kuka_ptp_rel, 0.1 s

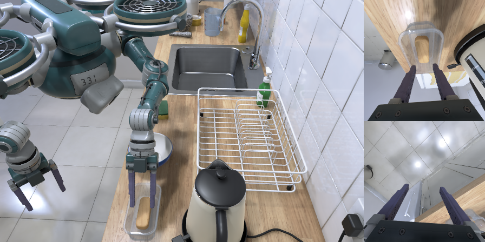R joints 84 68 -80 113 -91 94 -136, 309 -276 94, 0 0 -100, 0 100 0, 80. L joints 81 -3 -82 51 72 -58 10, 498 -87 86, 39 -38 -84, 70 72 0, 43. Torso joints 604. Camera 881 -283 742, -56 50 -66, 67 74 0

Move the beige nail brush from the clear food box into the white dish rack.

L: PTP_REL {A1 -1.59, A2 -0.05, A3 -0.24, A4 -0.75, A5 -0.46, A6 1.42, A7 -1.17}
